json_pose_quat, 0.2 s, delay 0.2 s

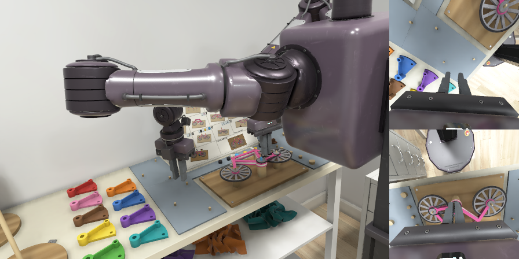R 337 -25 921, -1 0 -100, 11 99 0, 4. L 390 281 930, 0 0 -100, -89 -45 0, 19. Base. Camera -305 587 1376, 81 -44 -37, -52 -84 -13
{"right": {"position": [0.337, -0.025, 0.921], "rotation": [0.003, -0.057, -0.998, 0.002], "gripper": 0.004}, "left": {"position": [0.390, 0.281, 0.930], "rotation": [0.002, 0.853, -0.522, 0.001], "gripper": 0.019}, "base": [0.000, 0.000, 0.000]}

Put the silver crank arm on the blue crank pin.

{"right": {"position": [0.335, -0.023, 0.913], "rotation": [0.003, -0.036, -0.999, 0.002], "gripper": 0.000}}
